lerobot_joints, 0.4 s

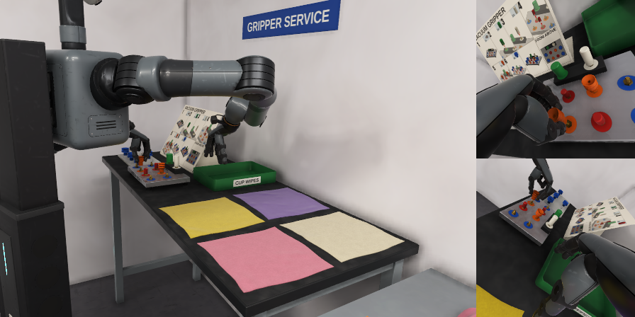R joints 66 80 -82 106 -61 39 132, 488 -136 147, -1 1 -100, 34 94 1, 96, tips 17 -13 122, 29 106 123, 6 107 125, -18 107 121. L joints -15 34 -22 141 4 -82 41, 420 219 89, -1 -3 -100, -100 -9 1, 18, tips 16 -30 123, 25 -65 124, 6 -65 124, -14 -43 56. Torso joints 718. Base. Camera -471 -973 452, 77 59 -24, 62 -79 4
{"right_j1.pos": 66.2, "right_j2.pos": 80.4, "right_j3.pos": -82.5, "right_j4.pos": 106.4, "right_j5.pos": -61.3, "right_j6.pos": 38.8, "right_j7.pos": 131.9, "right_grip.pos": 100, "right_thumb_x.pos": 16.9, "right_thumb_y.pos": -12.7, "right_thumb_z.pos": 121.9, "right_index_x.pos": 29.1, "right_index_y.pos": 106.0, "right_index_z.pos": 123.5, "right_middle_x.pos": 5.6, "right_middle_y.pos": 107.0, "right_middle_z.pos": 124.6, "right_ring_x.pos": -18.0, "right_ring_y.pos": 106.8, "right_ring_z.pos": 121.1, "left_j1.pos": -14.7, "left_j2.pos": 34.2, "left_j3.pos": -21.9, "left_j4.pos": 140.7, "left_j5.pos": 3.6, "left_j6.pos": -81.8, "left_j7.pos": 41.0, "left_grip.pos": 19, "left_thumb_x.pos": 16.5, "left_thumb_y.pos": -30.4, "left_thumb_z.pos": 122.9, "left_index_x.pos": 25.1, "left_index_y.pos": -64.8, "left_index_z.pos": 124.3, "left_middle_x.pos": 5.6, "left_middle_y.pos": -65.5, "left_middle_z.pos": 124.0, "left_ring_x.pos": -13.5, "left_ring_y.pos": -42.6, "left_ring_z.pos": 56.1, "t1.pos": 718.4, "forward.pos": 0.0, "left.pos": 0.0, "turn_left.pos": 0.0}

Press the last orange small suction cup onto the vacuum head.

{"right_j1.pos": 66.2, "right_j2.pos": 80.4, "right_j3.pos": -82.5, "right_j4.pos": 106.3, "right_j5.pos": -61.3, "right_j6.pos": 38.8, "right_j7.pos": 131.9, "right_grip.pos": 100, "right_thumb_x.pos": 16.8, "right_thumb_y.pos": -12.7, "right_thumb_z.pos": 121.9, "right_index_x.pos": 29.1, "right_index_y.pos": 105.9, "right_index_z.pos": 123.5, "right_middle_x.pos": 5.6, "right_middle_y.pos": 107.0, "right_middle_z.pos": 124.6, "right_ring_x.pos": -18.0, "right_ring_y.pos": 106.8, "right_ring_z.pos": 121.1, "left_j1.pos": -15.4, "left_j2.pos": 34.3, "left_j3.pos": -23.0, "left_j4.pos": 139.9, "left_j5.pos": 1.2, "left_j6.pos": -79.9, "left_j7.pos": 41.4, "left_grip.pos": 3, "left_thumb_x.pos": 20.6, "left_thumb_y.pos": -61.1, "left_thumb_z.pos": 109.9, "left_index_x.pos": 24.1, "left_index_y.pos": -48.9, "left_index_z.pos": 118.5, "left_middle_x.pos": 5.6, "left_middle_y.pos": -50.5, "left_middle_z.pos": 117.1, "left_ring_x.pos": -13.4, "left_ring_y.pos": -42.6, "left_ring_z.pos": 56.0, "t1.pos": 718.4, "forward.pos": 0.0, "left.pos": 0.0, "turn_left.pos": 0.0}
